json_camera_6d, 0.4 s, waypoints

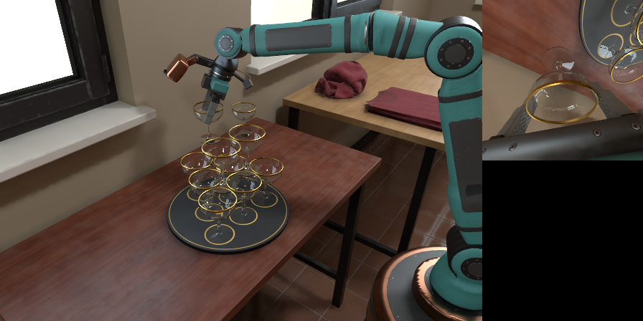R -105 -146 1157, -37 82 44, 14 51 -85, 91. Camera 1428, -1 -86 -52
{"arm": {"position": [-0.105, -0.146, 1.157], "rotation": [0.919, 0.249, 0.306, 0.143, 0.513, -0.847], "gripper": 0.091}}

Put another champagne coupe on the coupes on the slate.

{"arm": {"position": [-0.093, -0.138, 1.033], "rotation": [0.881, 0.470, -0.059, -0.318, 0.493, -0.810], "gripper": 0.085}}
